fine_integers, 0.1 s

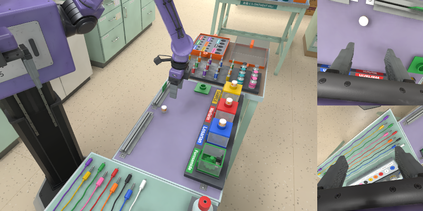R 355 -47 409, 0 0 -100, 0 100 0, 94. L 332 484 123, -4 -2 -100, -45 89 -1, 62. Base. Camera 840 -46 704, -56 48 -68, 65 76 0
35536,-4733,40940,-18,-31412,-12,9400,33250,48415,12252,7103,-30178,245,6151,0,0,0

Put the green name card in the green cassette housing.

35543,-4748,40957,-18,-31420,-7,9400,25592,50802,10735,7024,-30029,261,6151,0,0,0
